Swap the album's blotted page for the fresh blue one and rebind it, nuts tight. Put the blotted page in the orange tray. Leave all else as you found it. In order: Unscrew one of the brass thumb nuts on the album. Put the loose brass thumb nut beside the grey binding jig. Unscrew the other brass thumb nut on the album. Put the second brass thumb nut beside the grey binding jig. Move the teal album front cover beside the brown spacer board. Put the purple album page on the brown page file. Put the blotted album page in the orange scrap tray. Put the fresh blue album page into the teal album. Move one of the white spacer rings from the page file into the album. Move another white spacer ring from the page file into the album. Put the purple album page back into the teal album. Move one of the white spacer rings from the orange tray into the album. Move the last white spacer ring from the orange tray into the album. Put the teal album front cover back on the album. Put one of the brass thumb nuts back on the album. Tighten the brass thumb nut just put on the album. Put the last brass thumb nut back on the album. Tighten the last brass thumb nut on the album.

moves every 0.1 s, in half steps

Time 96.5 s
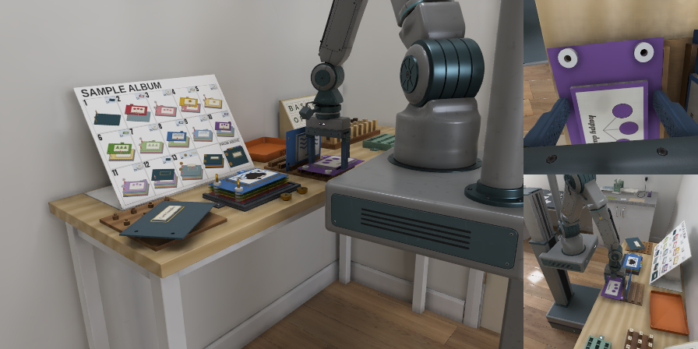C516 R541578523500600500425500566092e568438501

hold
R500492500
R500478500
R497462495500506500500
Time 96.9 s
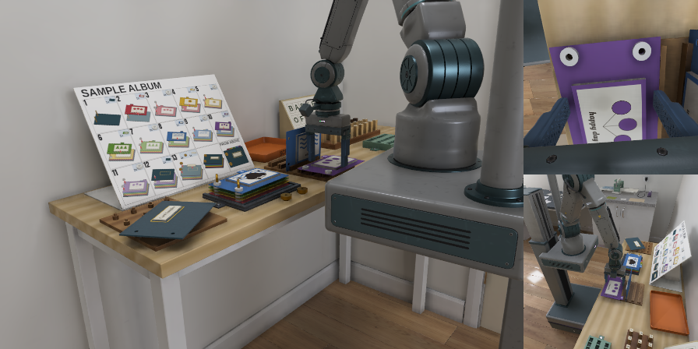C516 R541575523500600500425500566092e570437500

R492450489500518500500
R481452477500538500500
R471462462500564500500
R458476446498590501500
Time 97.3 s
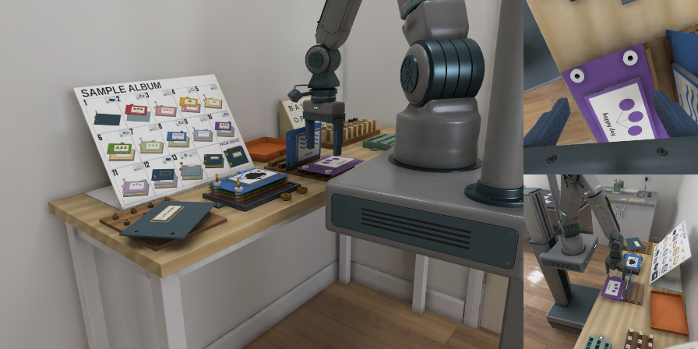C516 R537566517500600500451500587092e569431490

R449486438498608501500
R446490433500616500500
R445492431500618500500
R443492432501620502500
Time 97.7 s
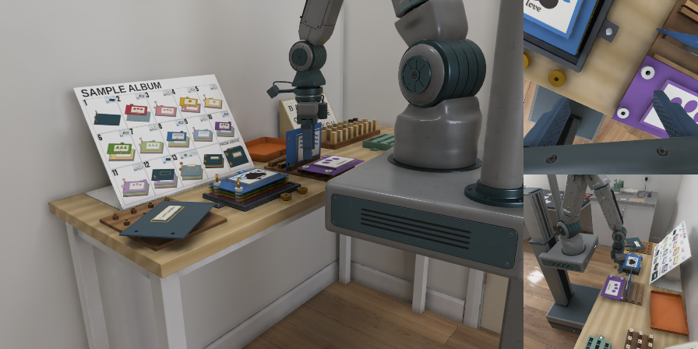C516 R526564504500600500529500596092e558427479

R441492439499620503500
R435494448498620501500
R425498459498620501500
R418500469500620500500
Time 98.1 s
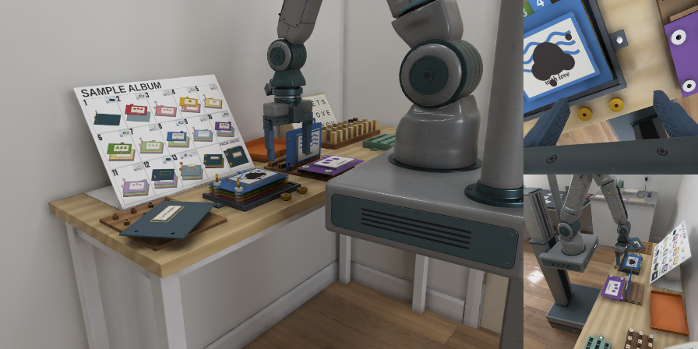C516 R513563495500600500591500543092e548427470

R415500472500618500500
R416500473498618501500
R418500474498616501500
R428506477500606500500
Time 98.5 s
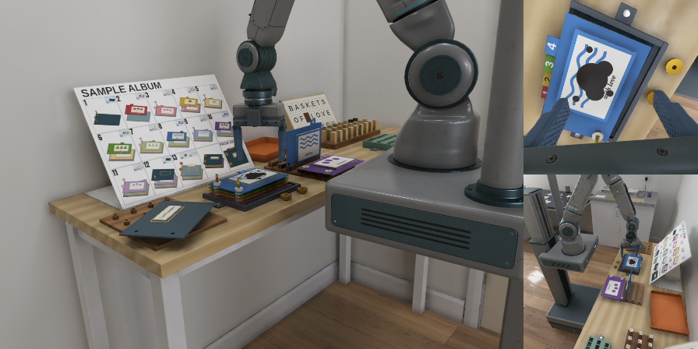C516 R496563490500600500593500463092e536430462

R440516481500586500500
R458530485500558500500
R478542493498532501500
R492544498498514501500
